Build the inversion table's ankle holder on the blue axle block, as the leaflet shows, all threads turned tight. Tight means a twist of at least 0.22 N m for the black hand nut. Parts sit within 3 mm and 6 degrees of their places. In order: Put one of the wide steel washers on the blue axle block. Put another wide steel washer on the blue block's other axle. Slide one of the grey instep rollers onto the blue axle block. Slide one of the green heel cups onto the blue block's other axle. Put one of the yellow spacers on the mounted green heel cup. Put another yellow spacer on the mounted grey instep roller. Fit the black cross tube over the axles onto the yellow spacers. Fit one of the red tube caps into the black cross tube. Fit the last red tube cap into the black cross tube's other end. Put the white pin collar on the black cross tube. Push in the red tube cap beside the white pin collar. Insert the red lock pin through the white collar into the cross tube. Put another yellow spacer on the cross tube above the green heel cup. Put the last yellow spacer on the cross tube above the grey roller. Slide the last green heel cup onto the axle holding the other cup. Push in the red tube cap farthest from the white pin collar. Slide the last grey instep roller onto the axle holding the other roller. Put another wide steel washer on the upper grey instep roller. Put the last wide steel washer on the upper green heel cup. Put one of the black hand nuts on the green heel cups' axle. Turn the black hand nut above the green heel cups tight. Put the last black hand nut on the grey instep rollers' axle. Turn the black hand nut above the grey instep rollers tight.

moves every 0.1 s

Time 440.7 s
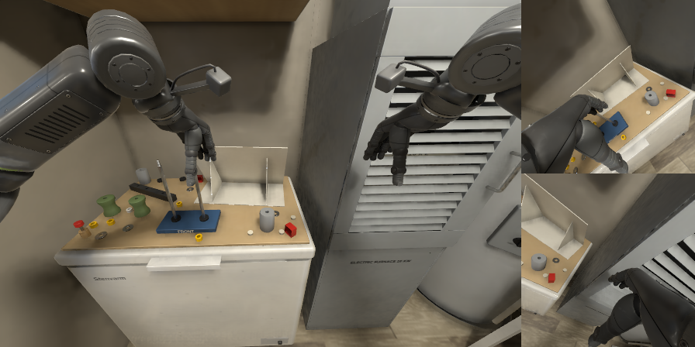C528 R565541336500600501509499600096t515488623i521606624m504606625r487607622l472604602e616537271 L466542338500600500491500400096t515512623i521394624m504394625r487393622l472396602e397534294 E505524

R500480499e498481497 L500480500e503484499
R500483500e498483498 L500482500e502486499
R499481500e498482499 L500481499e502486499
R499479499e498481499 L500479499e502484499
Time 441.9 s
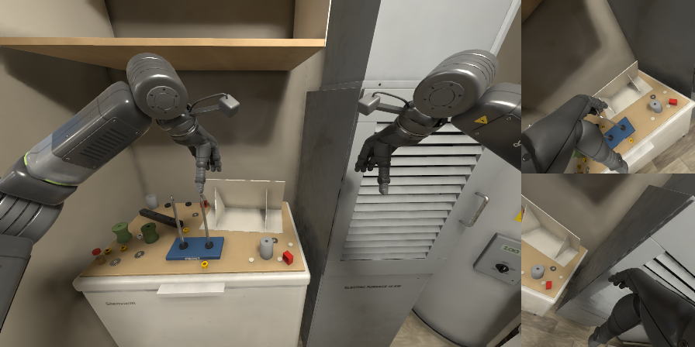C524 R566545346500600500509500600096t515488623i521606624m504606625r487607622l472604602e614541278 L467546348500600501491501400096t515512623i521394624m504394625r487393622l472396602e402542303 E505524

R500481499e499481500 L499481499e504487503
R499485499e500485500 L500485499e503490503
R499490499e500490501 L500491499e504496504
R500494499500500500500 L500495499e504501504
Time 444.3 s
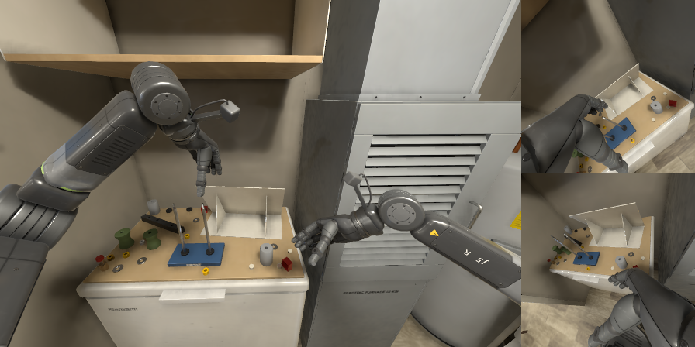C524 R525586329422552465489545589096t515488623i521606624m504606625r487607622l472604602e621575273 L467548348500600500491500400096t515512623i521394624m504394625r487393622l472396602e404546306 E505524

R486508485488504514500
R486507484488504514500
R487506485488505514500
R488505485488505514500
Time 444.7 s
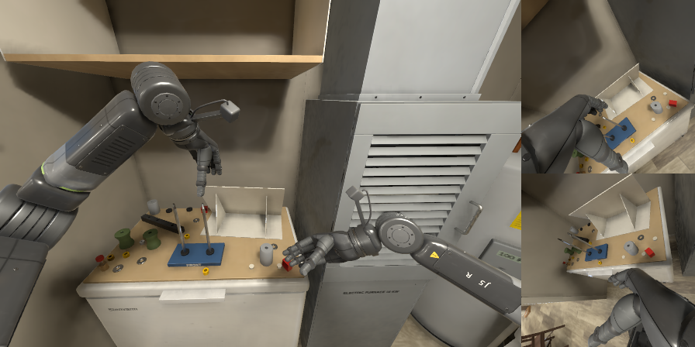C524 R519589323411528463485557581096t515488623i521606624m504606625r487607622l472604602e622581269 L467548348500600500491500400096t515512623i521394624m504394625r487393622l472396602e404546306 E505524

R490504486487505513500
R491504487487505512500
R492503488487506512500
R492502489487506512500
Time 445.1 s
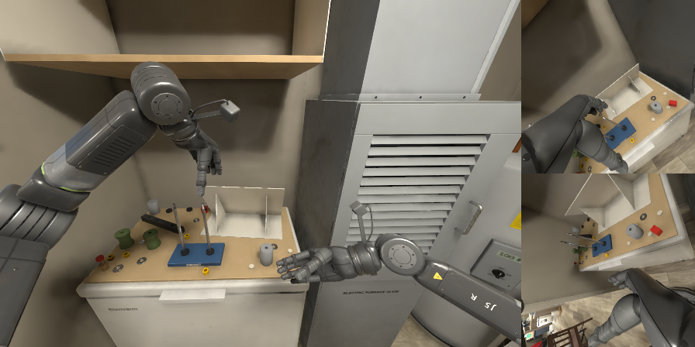C524 R515590318406505468479568570096t515488623i521606624m504606625r487607622l472604602e623586265 L467548349500600500491500400096t515512623i521394624m504394625r487393622l472396602e404546306 E505524

R494502489486506512500
R494502489486506512500e504506488
R495502490486506511500
R496502492487506510500
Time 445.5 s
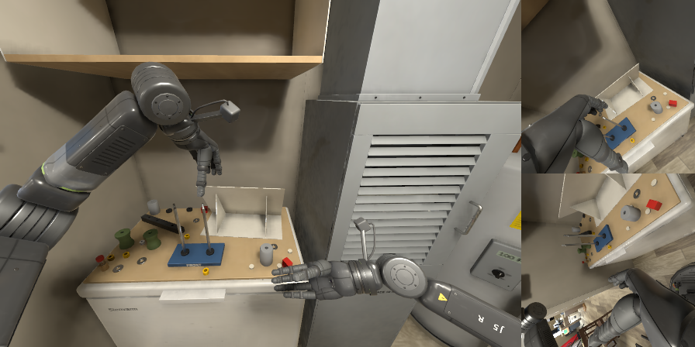C524 R513590315404483477473577557096t515488623i521606624m504606625r487607622l472604602e624589260 L467548349500600500491500400096t515512623i521394624m504394625r487393622l472396602e404546306 E505524

R498501495492504506500
hold
hold
R500499499500500500500
R500500499499501501500
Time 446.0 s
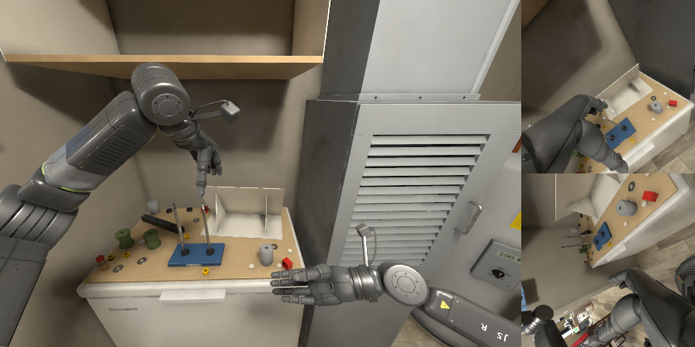C524 R513590314404478481471579554096t515488623i521606624m504606625r487607622l472604602e625591258 L467548349500600500491500400096t515512623i521394624m504394625r487393622l472396602e404546306 E505524

R500506502497505505500
R500512506496510509500
R502516508494513510500
R504518508494514510500
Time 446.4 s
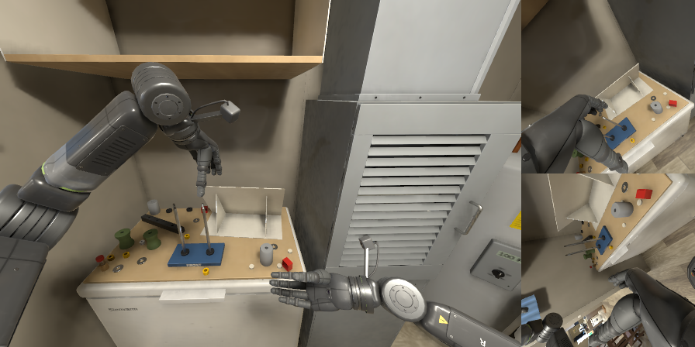C524 R513594317406467494469579553096t515488623i521606624m504606625r487607622l472604602e625595254 L467548349500600500491500400096t515512623i521394624m504394625r487393622l472396602e404546306 E505524

R506519508494514510500
R507520507493514509500
R509521505493515508500
R511523504493515508500
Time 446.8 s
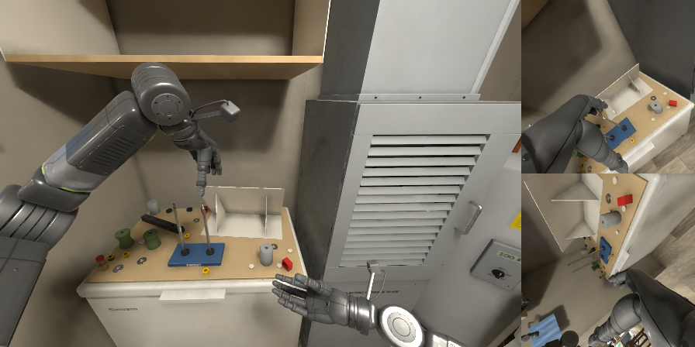C524 R516603322412456517470580552096t515488623i521606624m504606625r487607622l472604602e624600248 L467548349500600500491500400096t515512623i521394624m504394625r487393622l472396602e404546306 E505524

R513524502493515507500
R514525501493515506500
R515526498493516505500
R517527497493516505500
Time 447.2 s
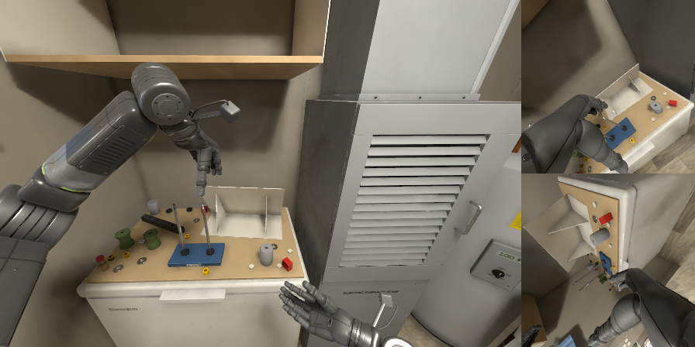C524 R523613323423451540473582550096t515488623i521606624m504606625r487607622l472604602e623605241 L467548349500600500491500400096t515512623i521394624m504394625r487393622l472396602e404546306 E505524

R519527495493516504500
R519528493493517504500e497510478
R520529490493517503500
R521529488493517502500
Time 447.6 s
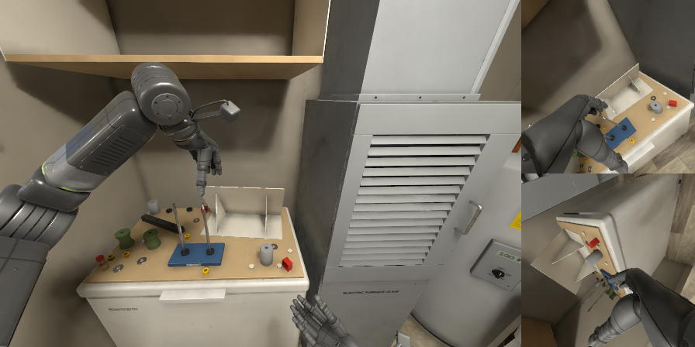C524 R532626322438452562480586547096t515488623i521606624m504606625r487607622l472604602e622608232 L467548349500600500491500400096t515512623i521394624m504394625r487393622l472396602e404546306 E505524

R522528486493516501500
R523529483493516500500
R524529480493517500500
R523527479493516500500
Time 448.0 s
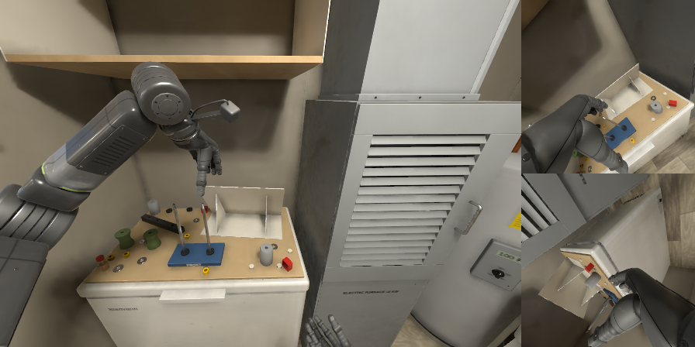C524 R542638316455459579491590542096t515488623i521606624m504606625r487607622l472604602e621609223 L467548349500600500491500400096t515512623i521394624m504394625r487393622l472396602e404546306 E505524

R514517486495510500500
R505505495
hold
hold
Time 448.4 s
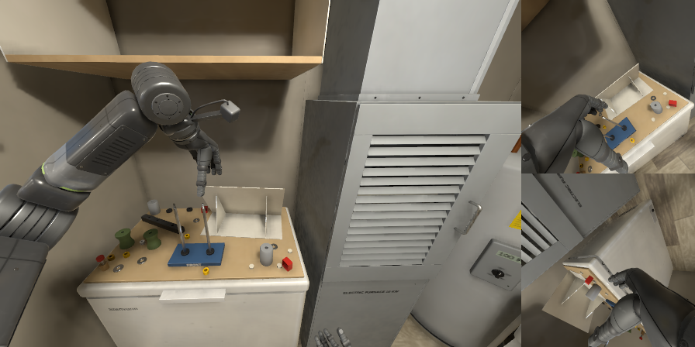C524 R547643312463462585494592538096t515488623i521606624m504606625r487607622l472604602e621610220 L467548349500600500491500400096t515512623i521394624m504394625r487393622l472396602e404546306 E505524

hold
hold
R499498500
hold
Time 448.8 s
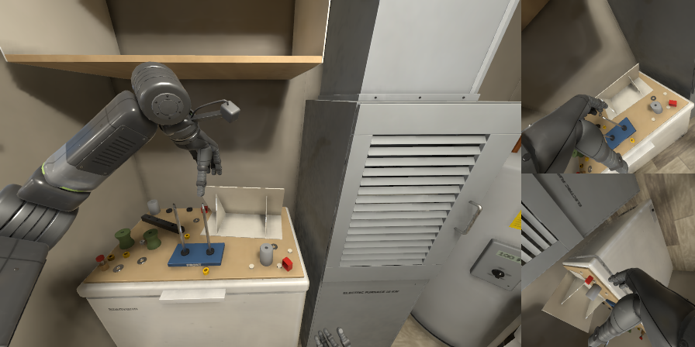C524 R546643312462462585494592538096t515488623i521606624m504606625r487607622l472604602e621610220 L467548349500600500491500400096t515512623i521394624m504394625r487393622l472396602e404546306 E505524

hold
hold
R500499501500501500500
R501498503499502502500
R504496507498505507500
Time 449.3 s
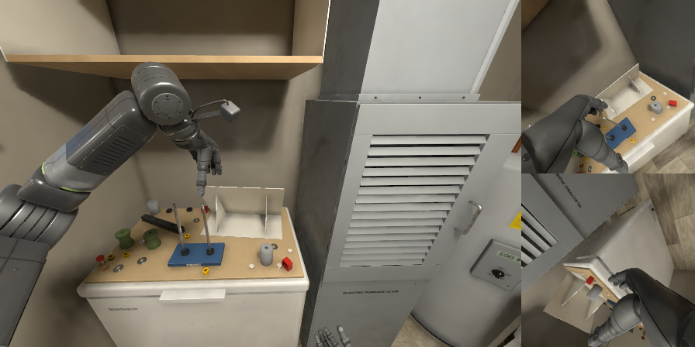C524 R547642313465462586493592538096t515488623i521606624m504606625r487607622l472604602e621610221 L467548349500600500491500400096t515512623i521394624m504394625r487393622l472396602e404546306 E505524

R508495511498508512500e497504506
R511494515497512517500e496505508
R514493519495515522500e495507510
R516492522494518527500e493509511
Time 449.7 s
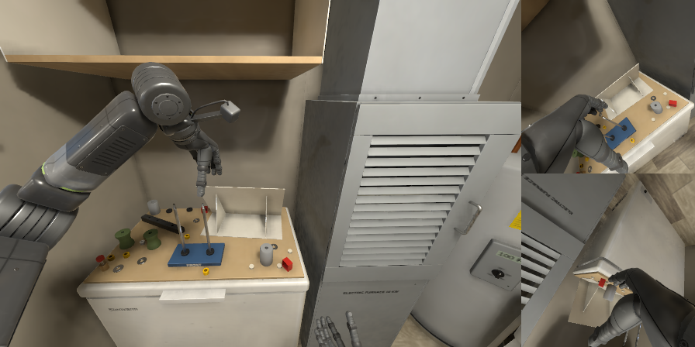C524 R552640319488461591478591536096t515488623i521606624m504606625r487607622l472604602e619612223 L467548349500600500491500400096t515512623i521394624m504394625r487393622l472396602e404546306 E505524

R518492523494520531500e492510514
R518493523495522535500e490511516
R517495522495524540500e489512518
R515496520494525543500e488512520
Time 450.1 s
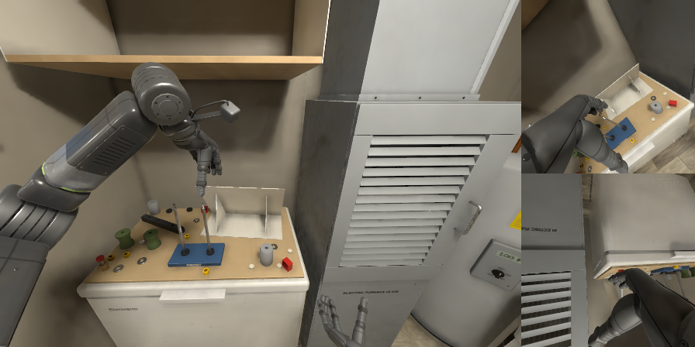C524 R563638330540478589443570543096t515488623i521606624m504606625r487607622l472604602e615617230 L467548349500600500491500400096t515512623i521394624m504394625r487393622l472396602e404546306 E505524

R511498518494526546500e487511522
R506499515495527547500e486510524
R500500512495528548500e485509526
R493500509495527548500e486508527
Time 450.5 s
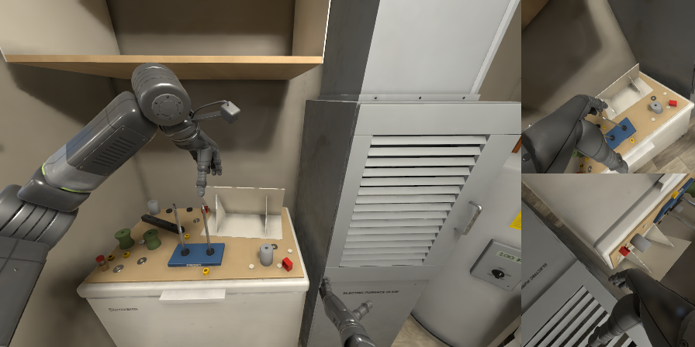C524 R566641335571525566430529565096t515488623i521606624m504606625r487607622l472604602e610621239 L467548349500600500491500400096t515512623i521394624m504394625r487393622l472396602e404546306 E505524

R487498507495527548500e485506528
R482496504495526546500e485504528
R478493502494526543500e485502528
R475491500493525540500e484501527
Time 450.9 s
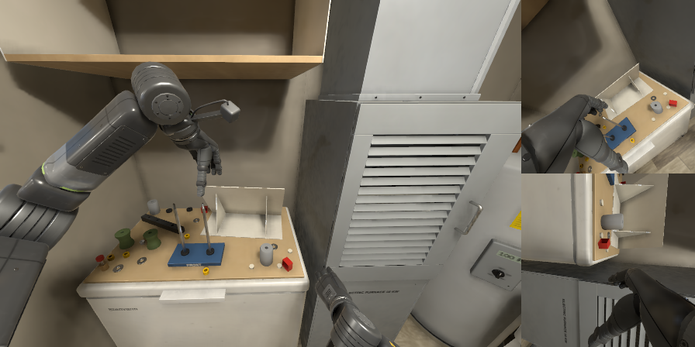C524 R557641336558573536453495588096t515488623i521606624m504606625r487607622l472604602e604623251 L467548349500600500491500400096t515512623i521394624m504394625r487393622l472396602e404546306 E505524

R473488498493523536500e485499526
R473487496493522533500e486498524
R474485495493520529500e487497522
R476485495493517524500e488497520
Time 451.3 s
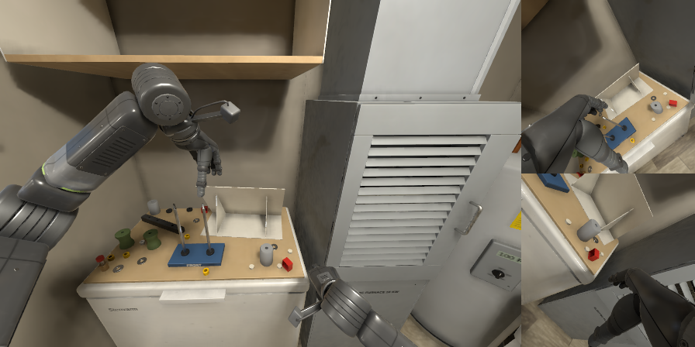C524 R546637334529594515482490598096t515488623i521606624m504606625r487607622l472604602e597622261 L467548349500600500491500400096t515512623i521394624m504394625r487393622l472396602e404546306 E505524

R479486494493515520500e489497518
R482486494494513517500e491497516
R486487495495510513500e493496513
R489490495496508510500e494497510
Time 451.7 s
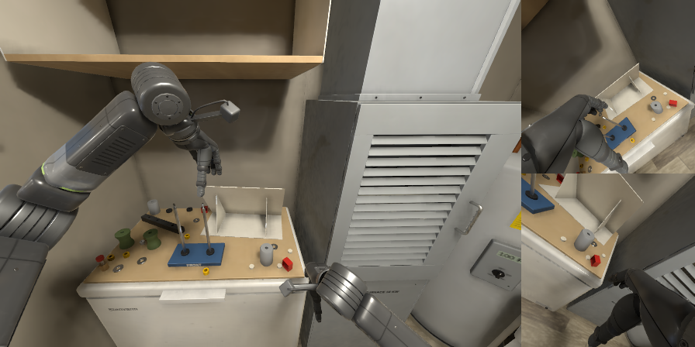C524 R537632331505600502504497600096t515488623i521606624m504606625r487607622l472604602e594621268 L467548349500600500491500400096t515512623i521394624m504394625r487393622l472396602e404546306 E505524

R493493496497505507500e496498506
R496496498498503504500e498499504
R499498499
hold
hold
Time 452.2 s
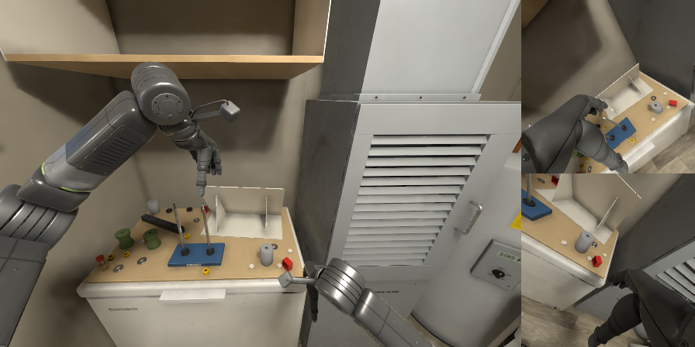C524 R535630331500600500509500600096t515488623i521606624m504606625r487607622l472604602e592620270 L467548349500600500491500400096t515512623i521394624m504394625r487393622l472396602e404546306 E505524

hold
hold
R501499499
R502499498
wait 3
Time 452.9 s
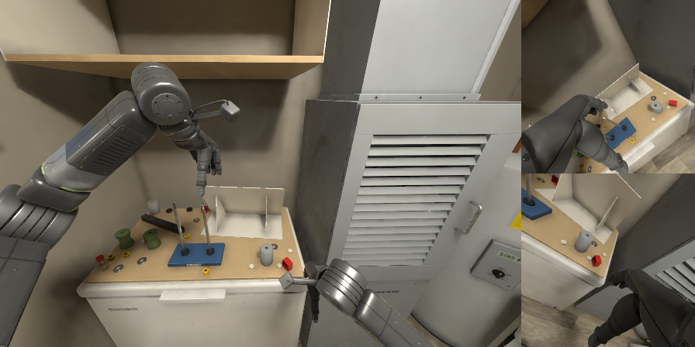C524 R536630330500600500509500600096t515488623i521606624m504606625r487607622l472604602e593620269 L467548349500600500491500400096t515512623i521394624m504394625r487393622l472396602e404546306 E505524

B501499500
B508497503
L501499499 B520493507
B532488511
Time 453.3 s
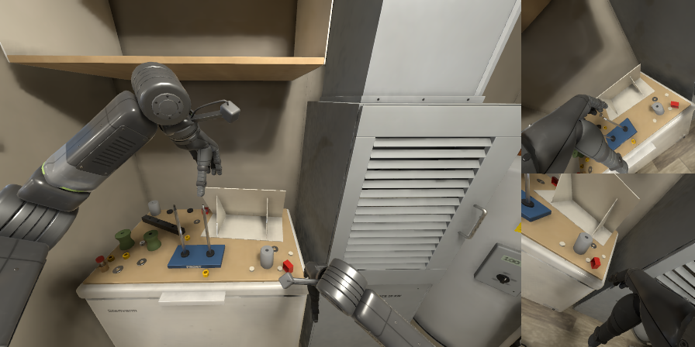C523 R536630331500600500509500600096t515488623i521606624m504606625r487607622l472604602e594620272 L467547349500600500491500400096t515512623i521394624m504394625r487393622l472396602e405546308 E505524

B542484514
B550482517
B555480519
B557479520
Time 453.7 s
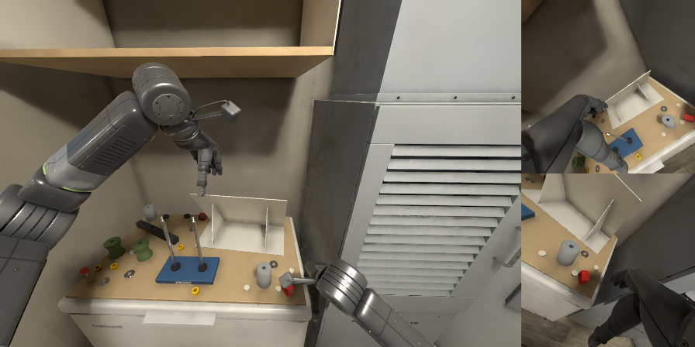C524 R536630330500600500509500600096t515488623i521606624m504606625r487607622l472604602e591620266 L467548349500600500491500400096t515512623i521394624m504394625r487393622l472396602e403546304 E505524

B555480519
B550482517
B543484515
B534487512
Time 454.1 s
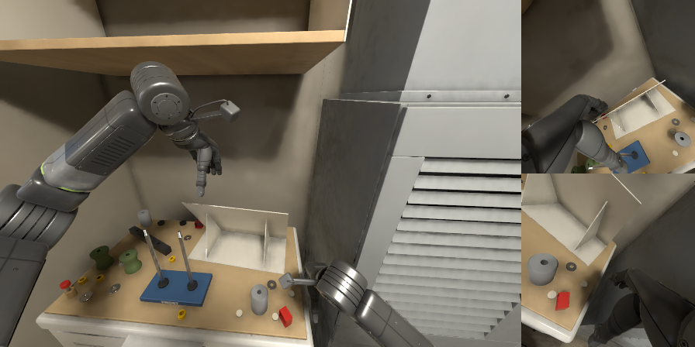C524 R535631330500600500509500600096t515488623i521606624m504606625r487607622l472604602e592620268 L467548348500600499491499400096t515512623i521394624m504394625r487393622l472396602e403545304 E505524

B523491508
B511496504
hold
hold
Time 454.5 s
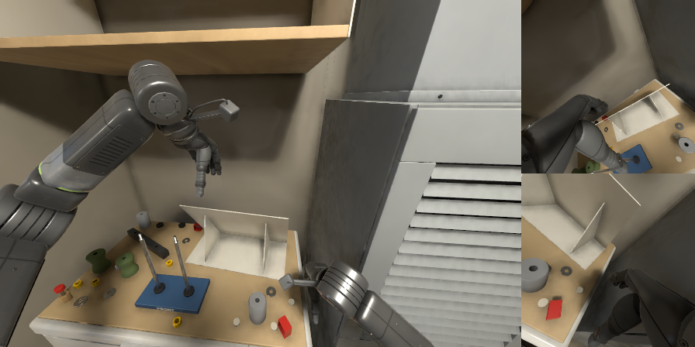C524 R536630329500600500509500600096t515488623i521606624m504606625r487607622l472604602e593620269 L467548347500600500491500400096t515512623i521394624m504394625r487393622l472396602e403545305 E505524

hold
hold
hold
hold
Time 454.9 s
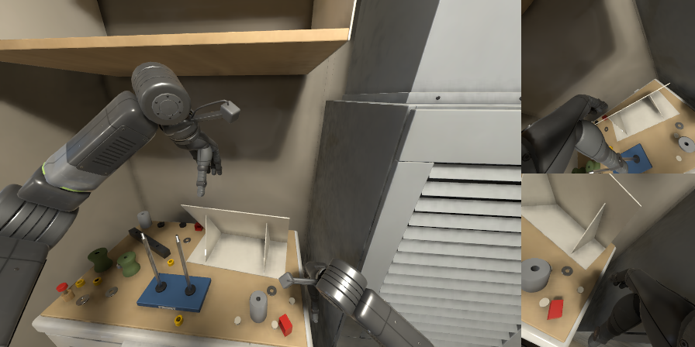C524 R536630331500600500509500600096t515488623i521606624m504606625r487607622l472604602e593620270 L467548349500600500491500400096t515512623i521394624m504394625r487393622l472396602e404546306 E505524

hold
hold
hold
hold
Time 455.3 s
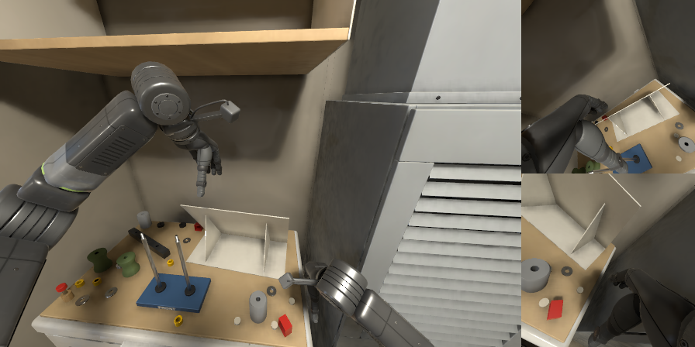C524 R536630330500600500509500600096t515488623i521606624m504606625r487607622l472604602e593620270 L467548348500600500491500400096t515512623i521394624m504394625r487393622l472396602e404546306 E505524

E505505
E523526
E547553
E566574
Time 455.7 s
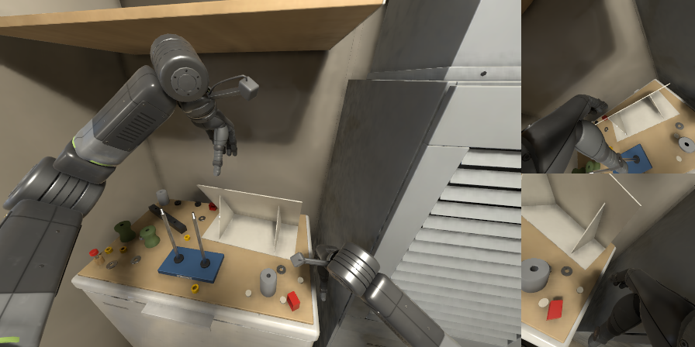C531 R547628326500600500520500598096t515488623i521606624m504606625r487607622l472604602e597617259 L481545352500600500480500402096t515512623i521394624m504394625r487393622l472396602e413543317 E512531

E567574
E548553
hold
hold
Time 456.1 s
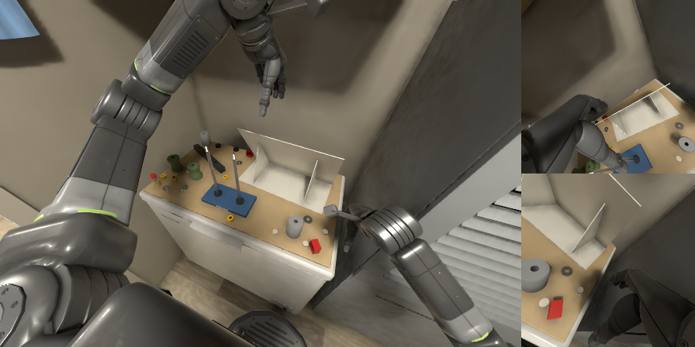C544 R566623317500600500539500592096t515488623i521606624m504606625r487607622l472604602e602612241 L506540355500600500461500408096t515512623i521394624m504394625r487393622l472396602e433538334 E523544

hold
hold
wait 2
L504503506500498500500e499496499
L509507514500495500500e501494499
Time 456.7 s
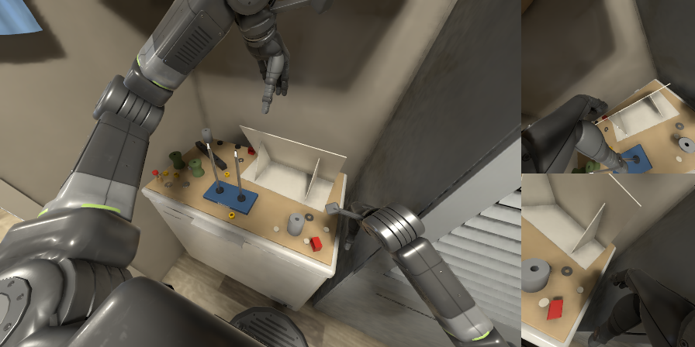C544 R566622316500600500539500592096t515488623i521606624m504606625r487607622l472604602e602612241 L508541356500600500461500408096t515512623i521394624m504394625r487393622l472396602e434537334 E523544

L514511524500492500500e505491499
L518514531500490500500e512492500
L520517536501488500500
L522519539501487500500
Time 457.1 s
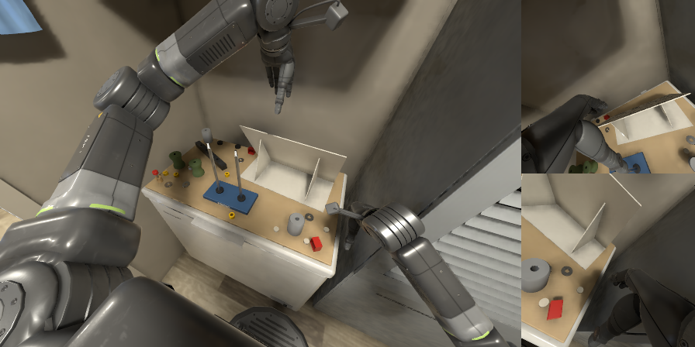C544 R566622316500600500539500592096t515488623i521606624m504606625r487607622l472604602e602612241 L513545367500600499472499404096t515512623i521394624m504394625r487393622l472396602e439534334 E523544

L522519540501487500500
L522519539501488500500
L522519539501488500500
L522519539501487500500
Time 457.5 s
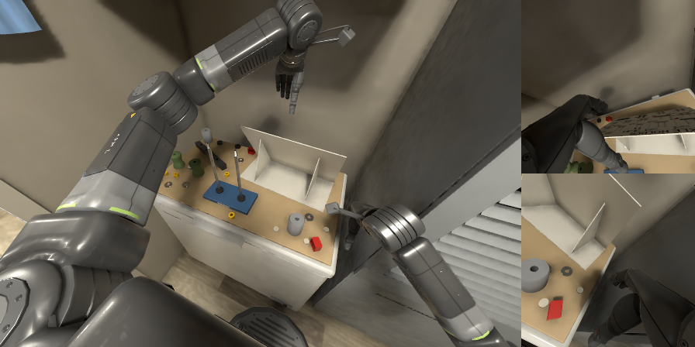C544 R566622316500600500539500592096t515488623i521606624m504606625r487607622l472604602e601612241 L523555386499600499492499400096t515512623i521394624m504394625r487393622l472396602e453536335 E523544

L521517537501488499500e542500496
L518516532501489499500
L513511524501492500500
L509508515501495500500
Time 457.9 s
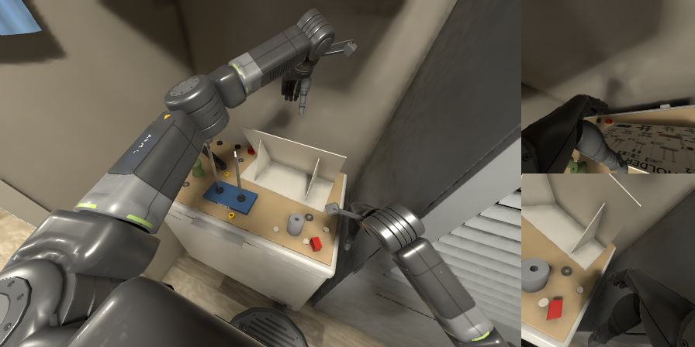C544 R566623316500600500539500592096t515488623i521606624m504606625r487607622l472604602e601612240 L531562400500600499508499400096t515512623i521394624m504394625r487393622l472396602e469537333 E523544

L504503507501497500500
hold
L499499499
hold
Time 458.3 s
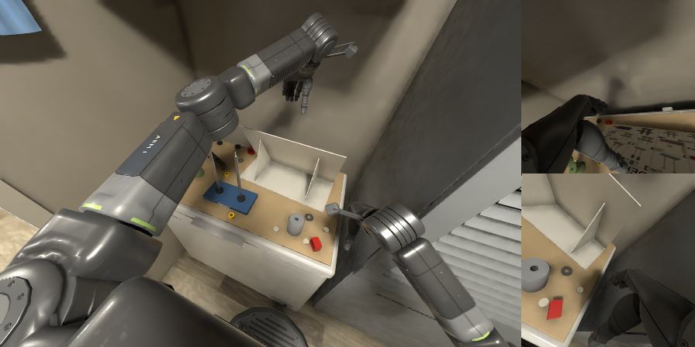C544 R566622316500600500539500592096t515488623i521606624m504606625r487607622l472604602e601612240 L532563402500600500510500401096t515512623i521394624m504394625r487393622l472396602e473537332 E523544

hold
hold
hold
L499498498
L499498498
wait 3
Li499500500m500507500r500502500
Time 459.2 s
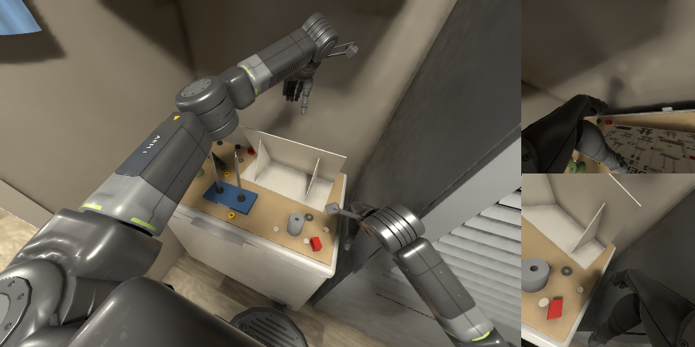C544 R566623316500600500539500592096t515488623i521606624m504606625r487607622l472604602e601612240 L532563402500600500510500401096t515512623i521394624m504394625r487393622l472396602e473537332 E523544

Li497500500m500533494r500520501l501508504
Li495500500m501555473r501551487l503537506
Li495500500m502550457r502562457l507561486
Lm502527461r502541448l506553460
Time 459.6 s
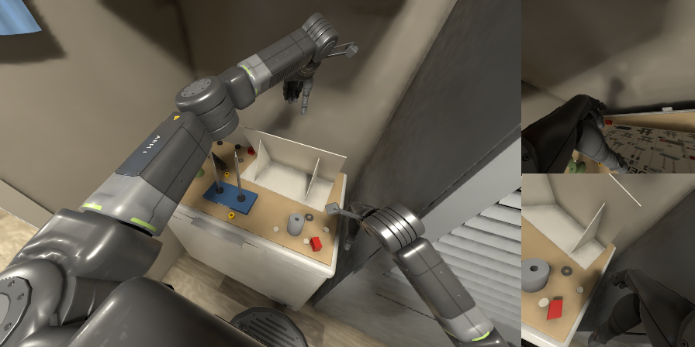C544 R566623316500600500539500592096t515488623i521606624m504606625r487607622l472604602e601612240 L532563402500600500510500401075t515512623i516395624m505448599r488446606l475436607e473537332 E523544

Lr502515463l505526456
Lm500502493l501504474
Lm500501495r500500498
Lm500500496r500500498l500500498
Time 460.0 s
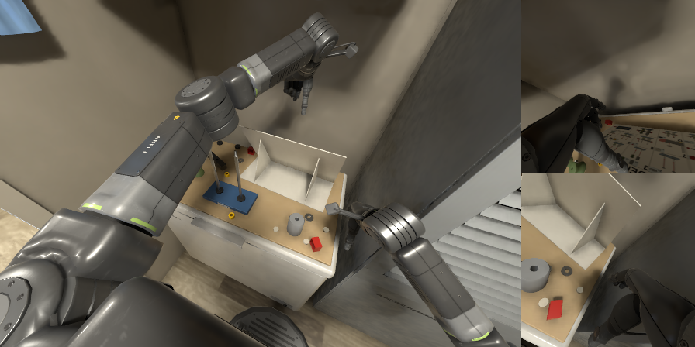C544 R566623316500600500539500592096t515488623i521606624m504606625r487607622l472604602e601612240 L532563402500600500510500401072t515512623i515395624m506456578r490461570l479461564e473537332 E523544

Lr500500498l500500498
Lr500500498
Lr500500498l500500498
Ll500500498
Lr500499499
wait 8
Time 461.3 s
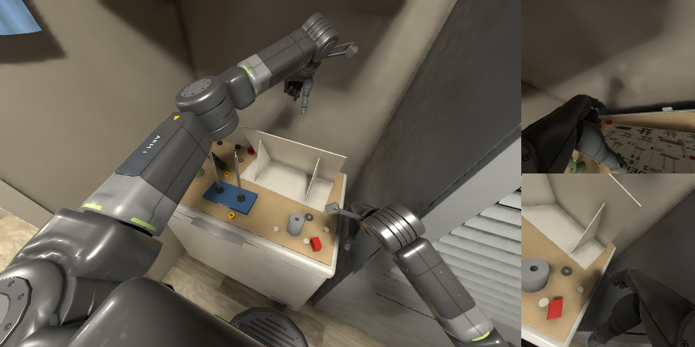C544 R566623316500600500539500592096t515488623i521606624m504606625r487607622l472604602e601612240 L532563402500600500510500401072t515512623i515395624m506456575r490460566l479461560e473537332 E523544

L489502498500497499500t500495502i500511502
L478506497501494498500t500489502i500517500
L464511497501491496500t500489501i500516496
L456513496501489495500t500489499i500512489
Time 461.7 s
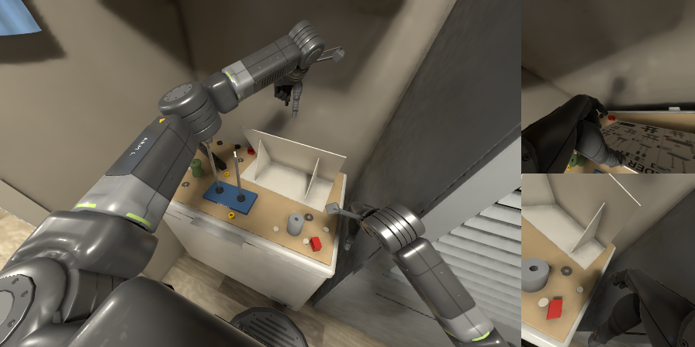C544 R566623316500600500539500592096t515488623i521606624m504606625r487607622l472604602e601612240 L522566401503600501520500402052t515501625i515413622m506456575r490460566l479461560e463540335 E523544

L449516495501487495500t500491495i501511484e448514507
L447516494501486495500t500490490i501510488e448513503
L446517494501485495500t500488484i500503494e449514499
L448516495501486495500t500490486i500502498
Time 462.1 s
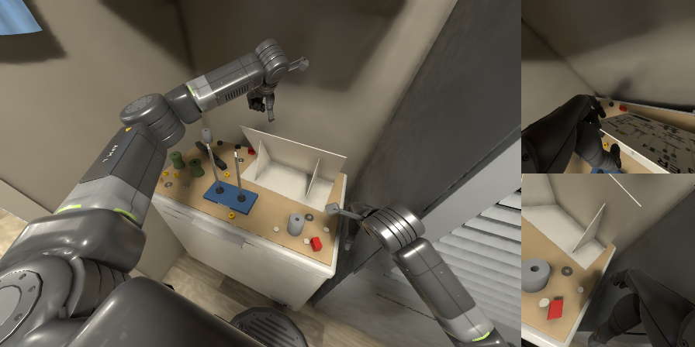C544 R566623316500600500539500592096t515488623i521606624m504606625r487607622l472604602e602612240 L501574399511599505540500408032t516486612i516423608m506456575r490460566l479461560e441546336 E523544

L448517495502486495500t500495498i501504499m500500499l500500499
L449516494502486496500t500494504i502511497m500500497r500500497l500499498
L449517494502486496500t500498498i500501500m500501500r500500499l500499500
L449517494502486496500t500496495i500502499m500501500l501500500
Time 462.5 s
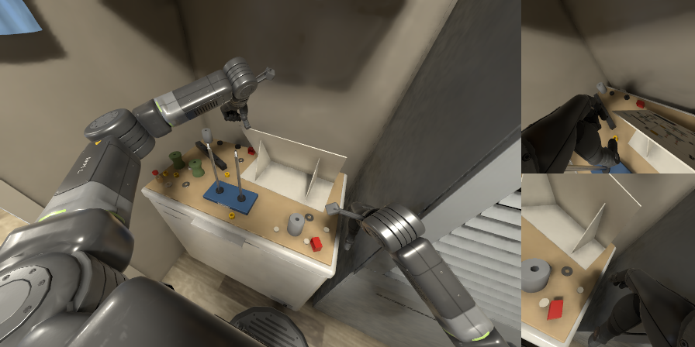C544 R566623316500600500539500592096t515488623i521606624m504606625r487607622l472604602e602612240 L479582398516598511558500418022t516480610i517429607m506457573r490460565l478461559e422552333 E523544

L449517494503486496500t500505497i499494502m500500501r500500501e460507483
L449516494503486496500t500501498i499496501r500500501
L450516494504486496500
L449516494504486497500i500499500
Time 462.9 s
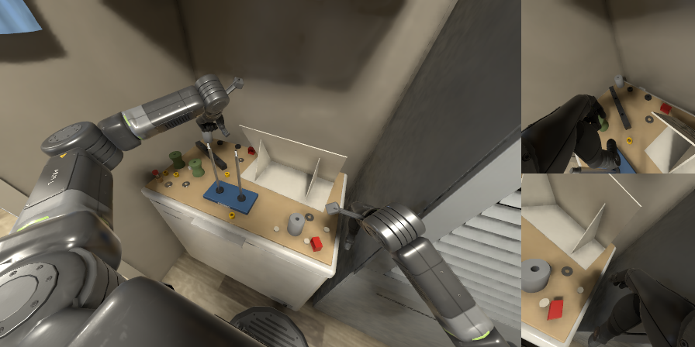C544 R567622316500600500539500592096t515488623i521606624m504606625r487607622l472604602e602612241 L458589396518596520573500432026t516481606i516425608m506456574r490460566l479461559e406556324 E523544

L449517494504486497500
L449517494504486497500
L450517493504486497500
L451518493504486497500
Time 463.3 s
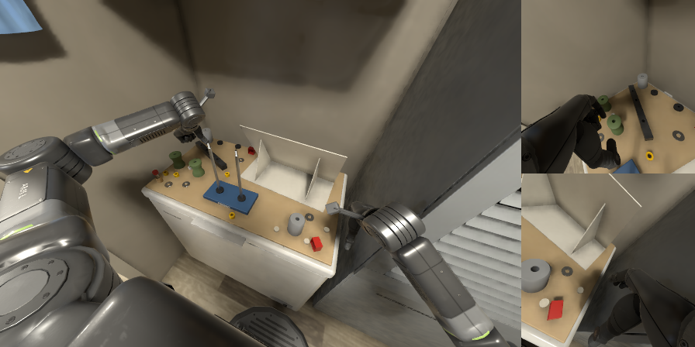C544 R567622316500600500539500592096t515488623i521606624m504606625r487607622l472604602e602612241 L436596394518594529586500448025t516481606i516425608m506456574r490460566l479461559e393558314 E523544

L453521494504486498500
L454525494504487499500
L457530494504488499500
L459533495504488499500
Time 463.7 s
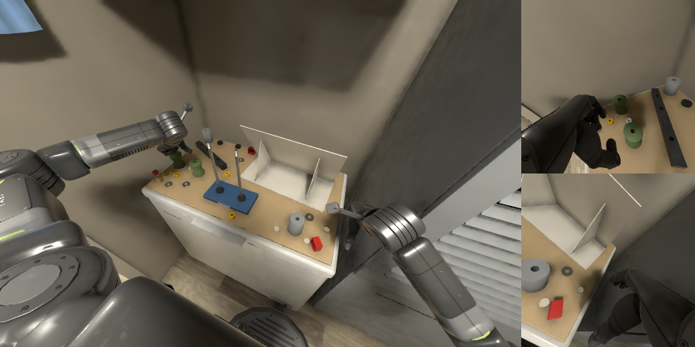C544 R567622316500600500539500592096t515488623i521606624m504606625r487607622l472604602e602612241 L417608393514592538594500465025t516481606i516425608m506456574r490460566l479461559e385559305 E523544

L462536495504488499500
L463537495504489499500
L463538496504490499500
L464538496504490499500
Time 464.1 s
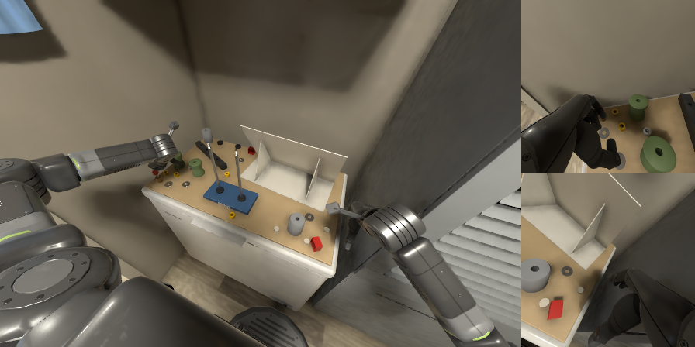C544 R567622316500600500539500592096t515488623i521606624m504606625r487607622l472604602e602612241 L402623392510589544598500478025t516481606i516425608m506456574r490460566l479461559e382560301 E523544

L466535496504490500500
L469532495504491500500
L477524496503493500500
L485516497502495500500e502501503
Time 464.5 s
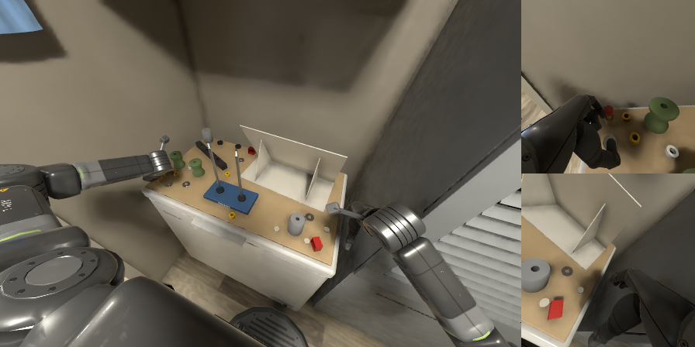C544 R567622316500600500539500592096t515488623i521606624m504606625r487607622l472604602e602612241 L389637390504587550600500492025t516481606i516425608m506456574r490460566l479461559e382562300 E523544

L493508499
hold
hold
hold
